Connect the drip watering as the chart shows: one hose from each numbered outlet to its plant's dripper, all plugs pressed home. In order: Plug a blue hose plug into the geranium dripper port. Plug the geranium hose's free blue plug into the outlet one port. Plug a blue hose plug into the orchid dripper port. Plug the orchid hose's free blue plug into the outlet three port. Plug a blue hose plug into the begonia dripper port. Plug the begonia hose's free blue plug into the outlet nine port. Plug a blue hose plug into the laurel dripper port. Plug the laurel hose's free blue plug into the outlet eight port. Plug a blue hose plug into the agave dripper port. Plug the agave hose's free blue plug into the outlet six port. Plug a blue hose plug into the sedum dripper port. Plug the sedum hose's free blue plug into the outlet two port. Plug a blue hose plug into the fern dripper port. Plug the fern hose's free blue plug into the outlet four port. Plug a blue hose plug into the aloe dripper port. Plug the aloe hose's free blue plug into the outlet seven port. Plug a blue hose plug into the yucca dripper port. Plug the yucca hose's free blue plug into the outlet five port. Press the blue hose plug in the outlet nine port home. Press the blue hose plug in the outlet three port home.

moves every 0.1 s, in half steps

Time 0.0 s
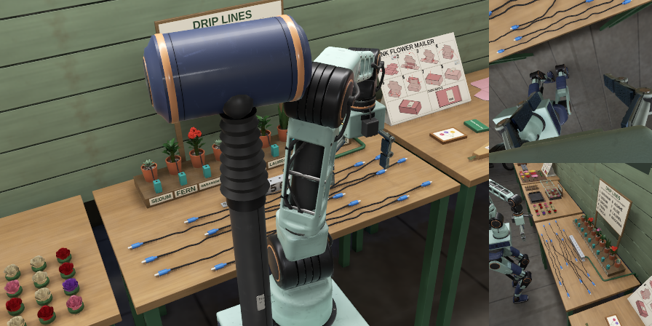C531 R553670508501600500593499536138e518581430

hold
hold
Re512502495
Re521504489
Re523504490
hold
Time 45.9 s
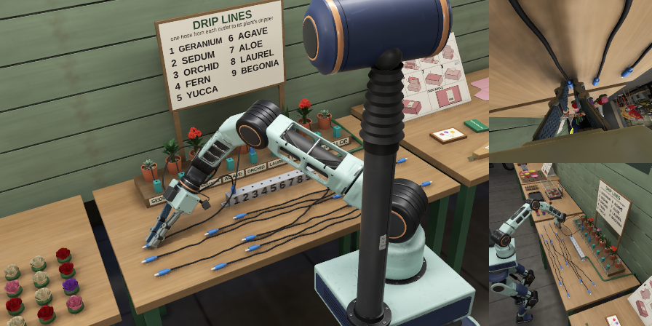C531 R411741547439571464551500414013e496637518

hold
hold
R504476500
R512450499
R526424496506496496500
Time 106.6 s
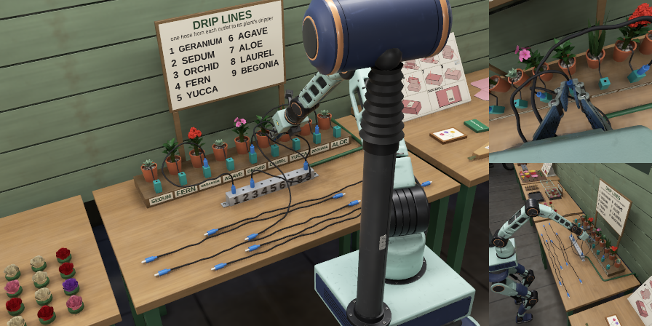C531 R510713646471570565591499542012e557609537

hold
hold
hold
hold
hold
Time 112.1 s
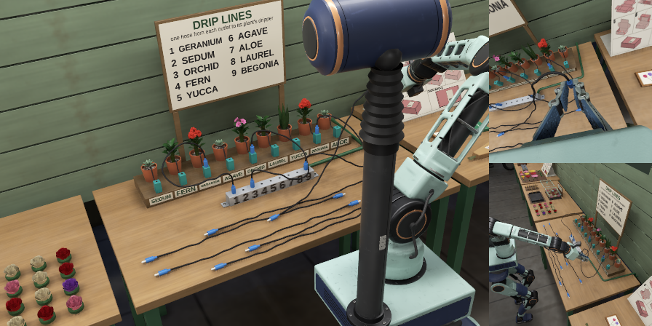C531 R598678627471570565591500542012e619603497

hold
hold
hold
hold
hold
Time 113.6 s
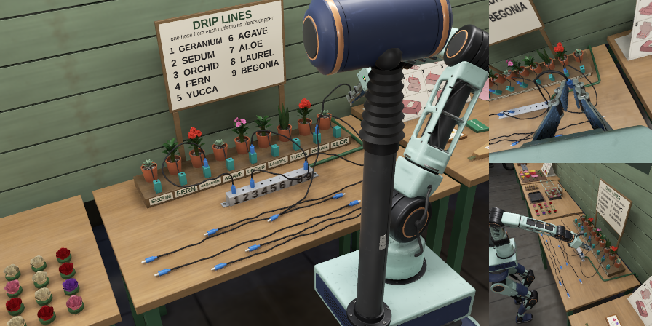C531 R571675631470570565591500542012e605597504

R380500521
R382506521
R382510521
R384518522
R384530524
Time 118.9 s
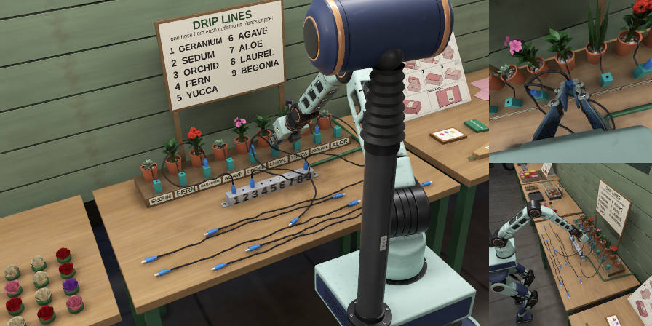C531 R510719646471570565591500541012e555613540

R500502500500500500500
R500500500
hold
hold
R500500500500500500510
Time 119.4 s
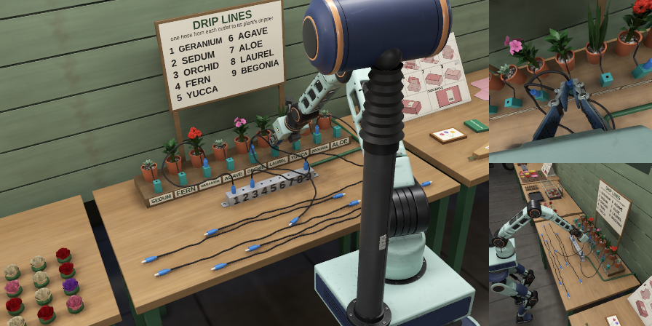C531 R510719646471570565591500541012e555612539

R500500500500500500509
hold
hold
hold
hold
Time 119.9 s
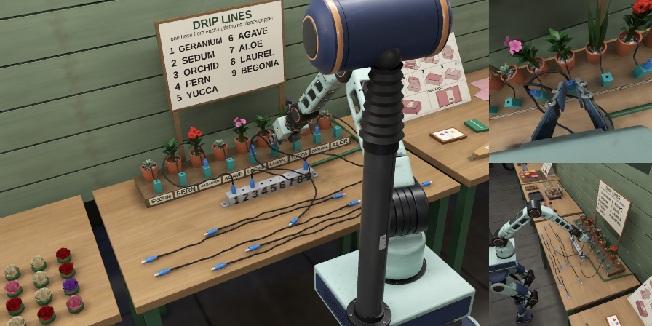C531 R510719646471570565591500541021e555612539

hold
hold
hold
R507480486
R514456471
R519434455
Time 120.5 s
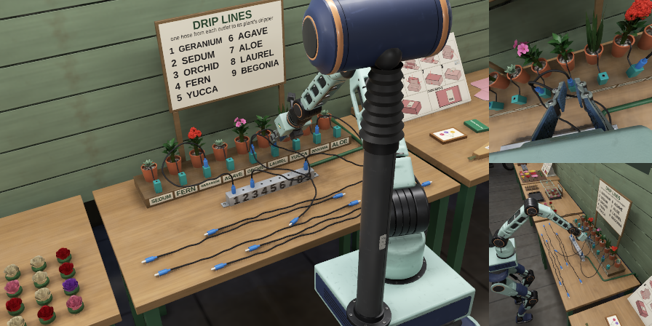C531 R512713641471570565591500541021e557608536

R522426445496502500500
R525416438482510503500
R527414434466518505512
R525424430453524509500
R522440425447526508500e525478464
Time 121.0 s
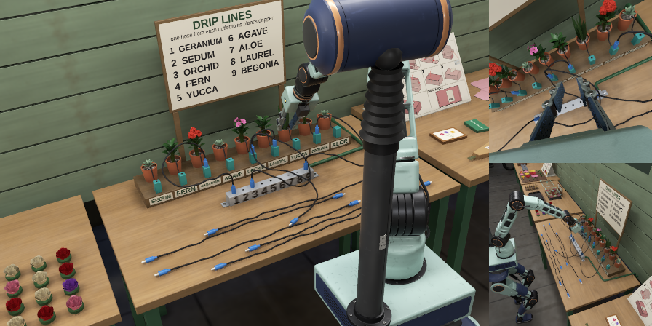C531 R519691623476584549596513525033e565593518

R520462421445528508500e515490481
R520482421445530510500
R518502425445530510500
R517516427443530508500
R517528431443530508500
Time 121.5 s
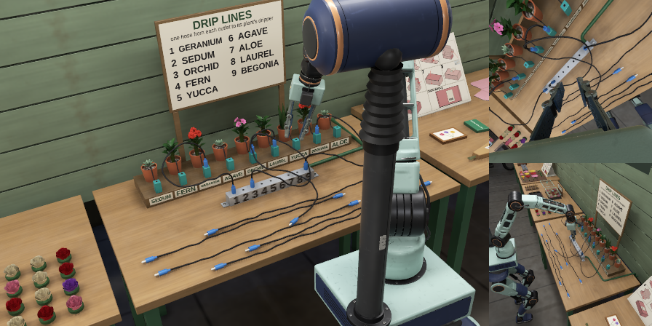C531 R524690602477597509596524487033e568593517

R517536433445530510500
R517544435443530510500
R517552437443530510500
R514562441445530508500
R510572443447528508500
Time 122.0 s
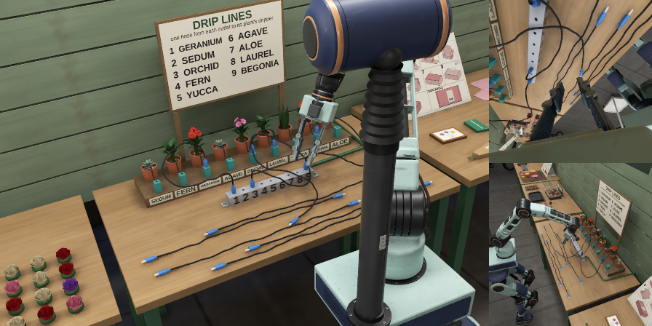C531 R528704585465588469585516450033e572602529

R508584446449526508500
R505590454453526509500
R499590464464522505500
R496584474476514504500e519564545
R493570481488506503500e514550533
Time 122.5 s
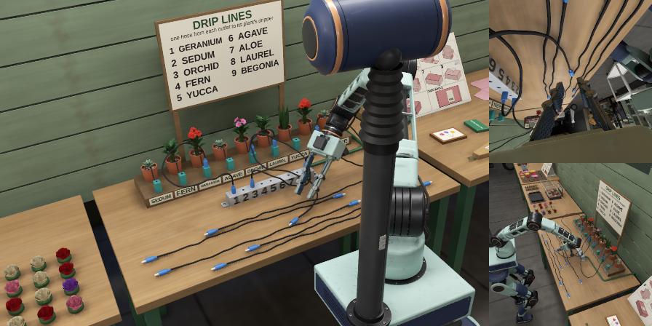C531 R528728574452571449573500432033e578620544

R495556488496502500500e505532520
R496530494
hold
hold
hold
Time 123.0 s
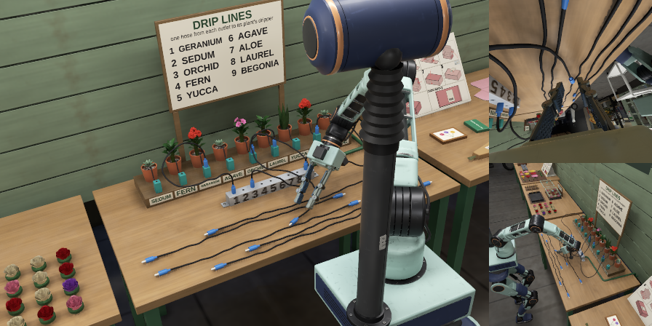C531 R528733573452571448573499431033e579624547

hold
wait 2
R483506487500496500500
R468514474500492500488
R466518469500492500500
R474518472
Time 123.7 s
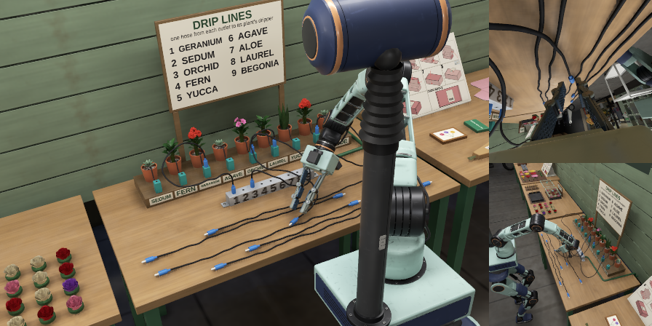C531 R522736569455571446576499435021e576624548

R482516477
R487514485
R488510499
R487504507
R491504507
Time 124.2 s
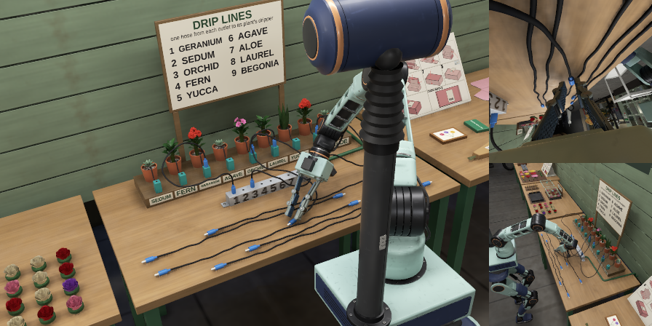C531 R518739566455571446576499435021e574625549

R496508504
hold
R500504500
hold
hold
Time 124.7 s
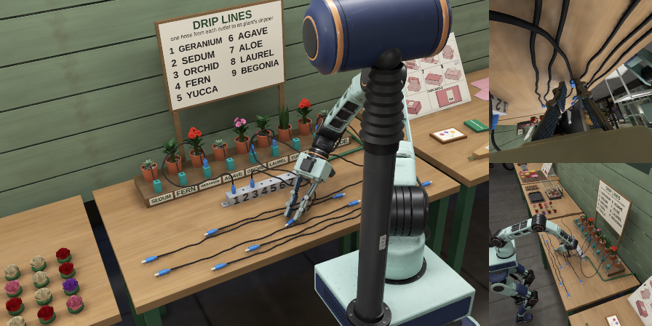C531 R518740567455571446576499435021e573626549

hold
hold
hold
hold
R497500492500500500496
R493502485
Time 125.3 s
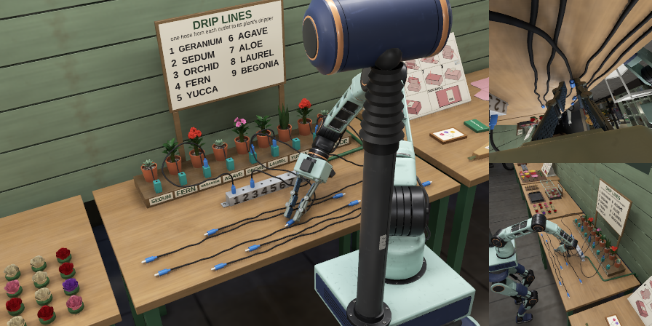C531 R517740566455571446576499435019e573626549

R495504488
R498506498
hold
hold
hold
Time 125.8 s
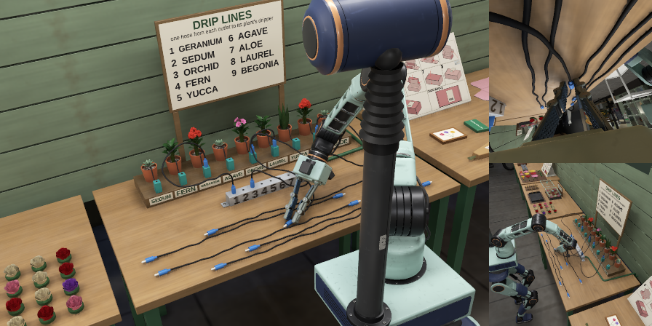C531 R517741565455571446576499435017e573626549

R500502500500500500482
hold
hold
R500500500
hold
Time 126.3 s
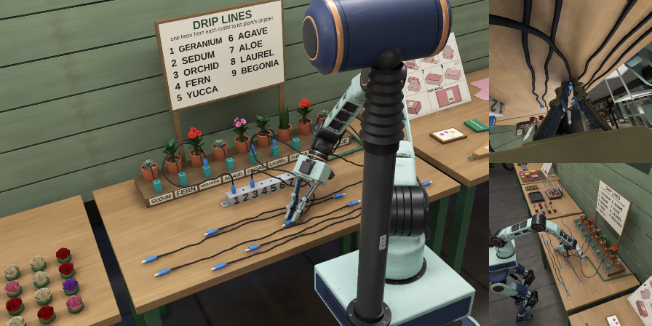C531 R517741565454571446576500435005e573626549

hold
hold
hold
R490500503
R481498507
R477498508
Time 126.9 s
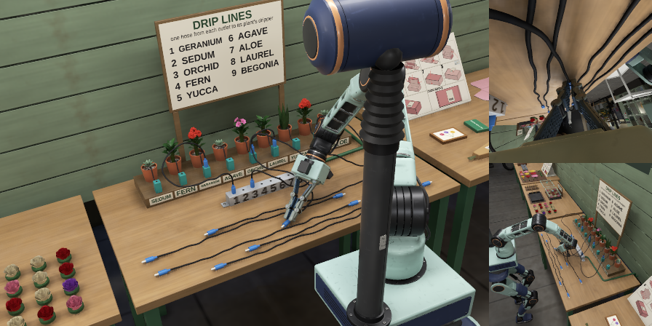C531 R515741565455571446576499435005e572626549

R481498509500500500519
R490500505
hold
hold
R500500500
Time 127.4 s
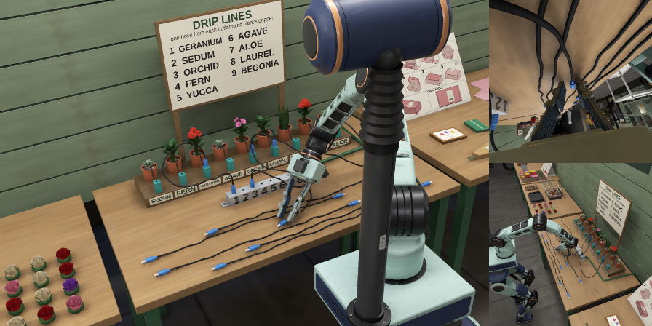C531 R512740567455571446576499435025e571627550

hold
hold
hold
hold
R506500494500512500500
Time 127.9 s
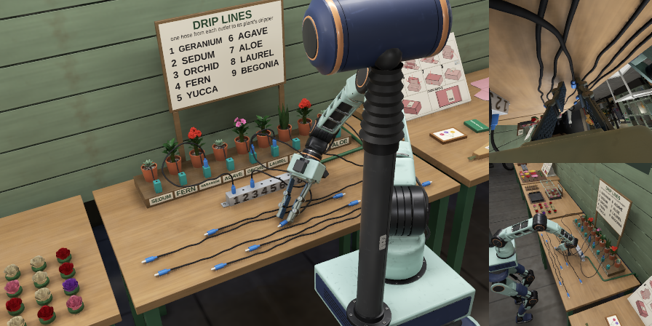C531 R512740567455571446576499435025e571627550

R515500489500522500500
R513498491500516500500
R504500496500506500500
hold
R500500500
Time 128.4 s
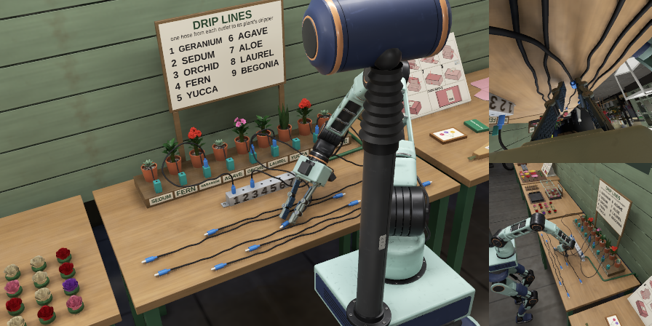C531 R514741565449571452568499427025e575624548

hold
hold
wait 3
R504500496
R509500491500500500493
R507500492
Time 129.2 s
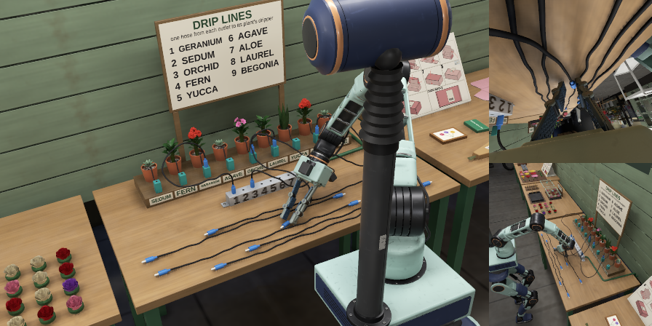C531 R515741564449571452568499427025e575623547

hold
hold
hold
R494500494
R489502489
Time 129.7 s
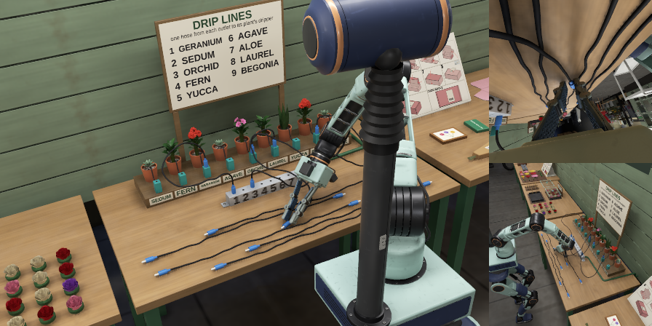C531 R515741563449571452568499427018e575623547

hold
hold
hold
hold
hold
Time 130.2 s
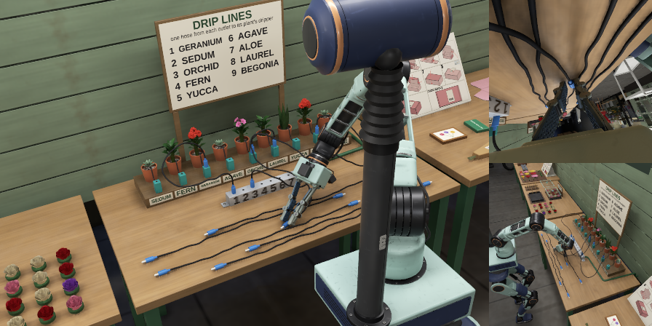C531 R514741562449571452568499427018e575623547

hold
hold
R498500498
R496500498500500500482
R498500498
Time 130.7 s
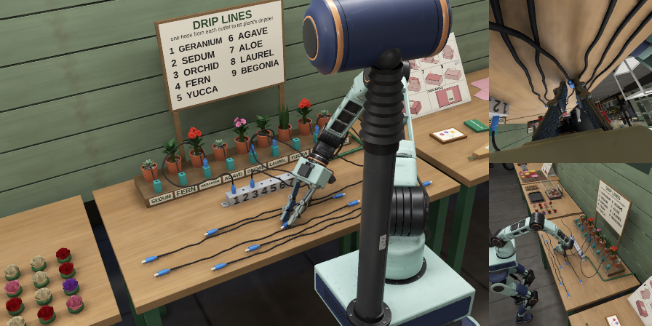C531 R514741562449571452568499427017e574623547

hold
hold
hold
hold
hold
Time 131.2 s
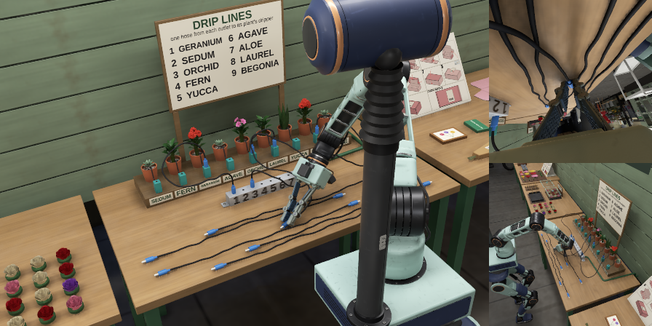C531 R514741562449571452568499427012e574623547

hold
R500476500
R500450502502500500500
R500428506508494499500
R501414510516488497500
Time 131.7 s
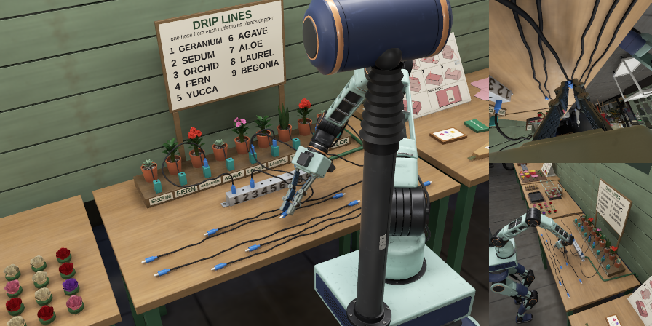C531 R514729563451574454570502429012e574616542

R503406514529482494500
R507408521541476493500
R510416529547472491500
R516426533549472492500e490440419
R521438540549472492500
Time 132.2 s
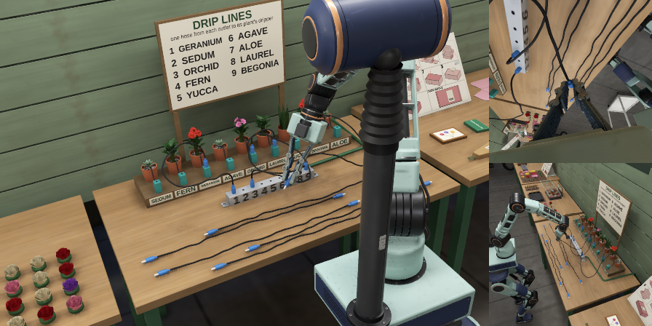C531 R517705570465591479586521453012e569595520

R529448544551470492500
R531458544551470490500
R537466547551470490500
R541478547551472490500
R542488553553472490500
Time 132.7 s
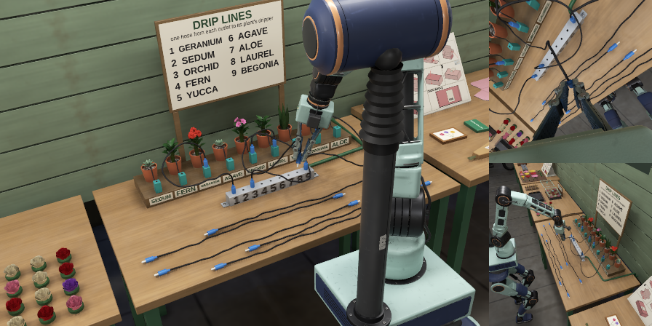C531 R526696583475595517596527492012e568585501

R538504557553470490500
R530522558551472492500
R520540560551472492500
R508554561551472492500
R497566562549474492500
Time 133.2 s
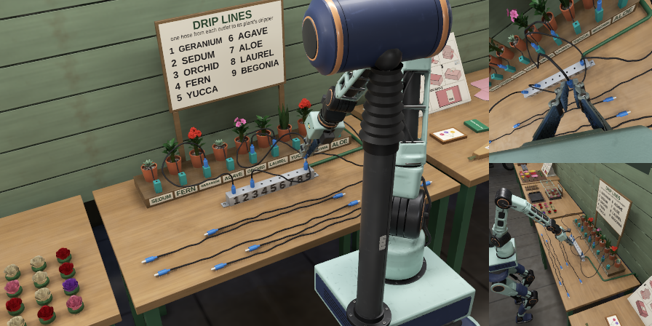C531 R532705600473581552595513529012e573586503

R489570561545478493500
R482570559532484494500
R478564555518490497500
R479554547
R483542535
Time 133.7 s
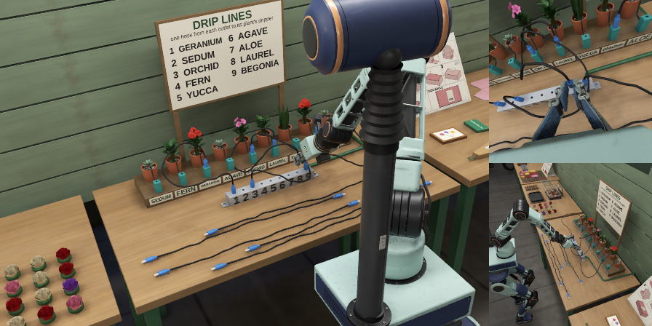C531 R527722615468569565591502542012e579601527

R491524517
hold
hold
hold
hold
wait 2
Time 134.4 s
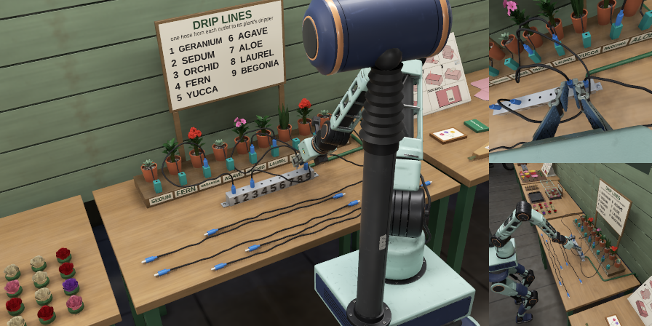C531 R526724616469570565591502542012e578603530

R500508502
R502516502
R502518502
R502516500
R500518498
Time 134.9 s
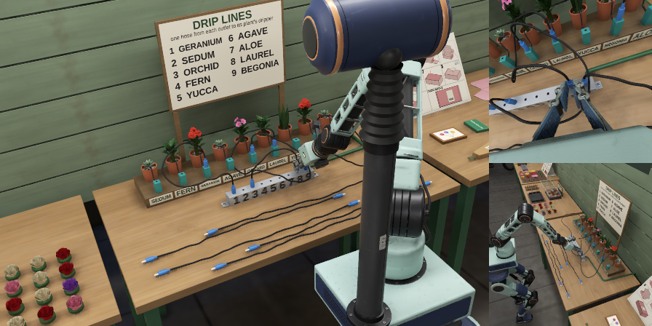C531 R526728616468569565591502542012e578606533

R500520498498500498500
R500526496496500498500
R502528496494500498500
R502530496
R502534494492500497500
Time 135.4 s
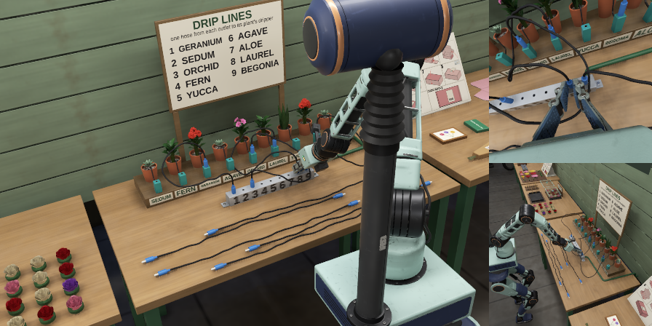C531 R526730616469569565591502542012e578608535

R502526496
R500524498
R500514500494502500500
R500502500498502502500
R500500500
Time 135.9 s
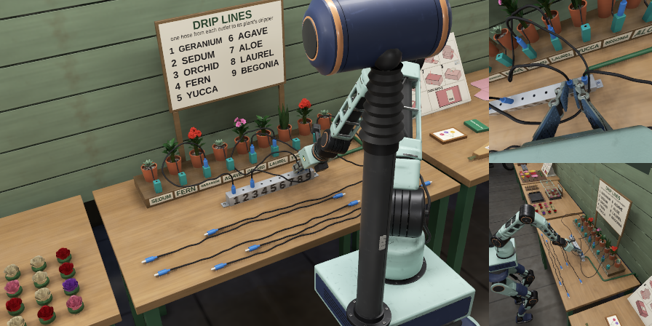C531 R526730616469569565591502542012e578608534

hold
hold
R500500500500500500510
R500500500500500500509
hold
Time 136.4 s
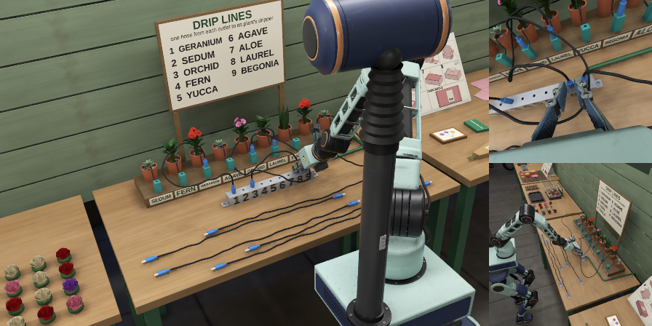C531 R526730616469569565591502541021e578608534

hold
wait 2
R507480486
R514458471
R519438457
R520426447498500502500
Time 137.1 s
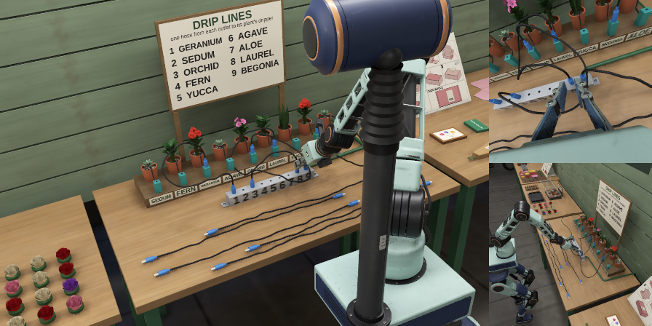C531 R529722611469569565591502541021e579600526

R517414437484510505500
R511412431469520510512
R497420430461526513500
R485432431457530515500
R463452433455530515500
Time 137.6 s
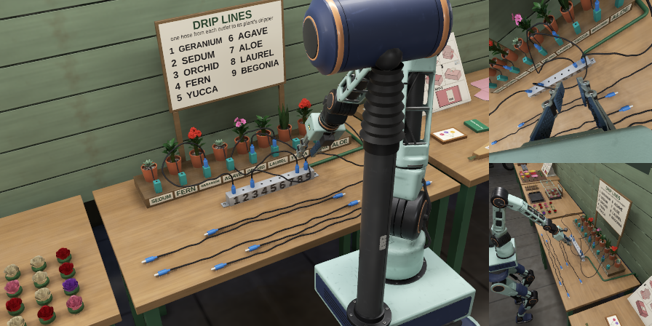C531 R531700592473582550596520520033e573584496

R444470438453530515500
R434488447451532516500
R429504455449534516500
R428518465449534516500
R430524471453532517500
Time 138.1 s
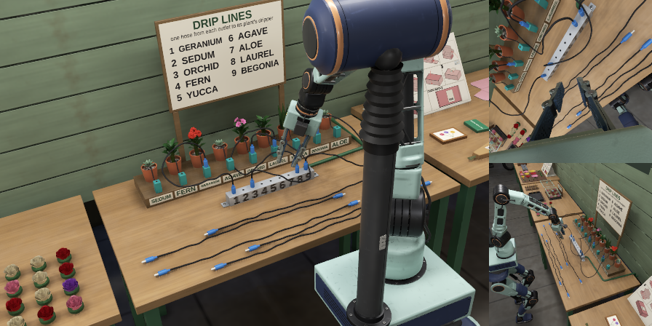C531 R513698578471594518592533477034e566585499

R428530473453532517500e502532580
R430532475453532517500
R430536477453534517500
R429540479453534517500
R427544479455532517500
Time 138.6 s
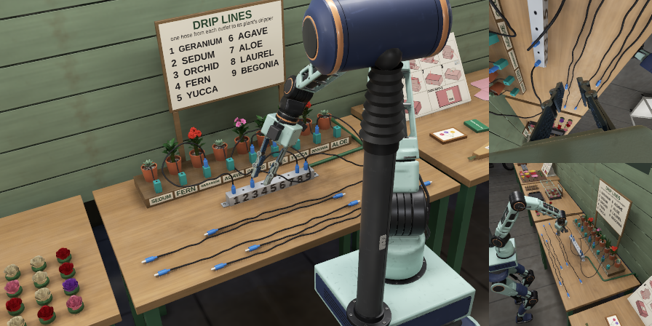C531 R494707571457589486573525436034e565596522

R427548479457530515500
R424556476457530515500
R422560476461530515500
R431562479469524512500
R441562482477516508500
